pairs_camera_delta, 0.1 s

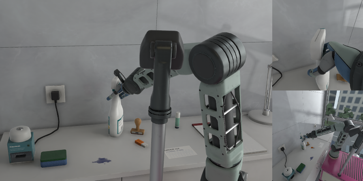R -105 21 1299, -73 54 42, 29 -32 90, 69, tips 13 1 104, 17 78 105, 4 87 104, -11 80 102, -23 74 92. Camera 1441, 2 -94 -33

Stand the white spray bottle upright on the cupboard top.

position x=+0 y=+0 z=+0 rotation rx=+0.0 ry=+0.0 rz=-0.1 grip=-4 thumb thumb_x=+0 thumb_y=+2 thumb_z=+1 index index_x=+0 index_y=-2 index_z=+0 middle middle_x=+0 middle_y=-5 middle_z=+1 ring ring_x=+0 ring_y=-4 ring_z=+0 little little_x=+0 little_y=+2 little_z=-1
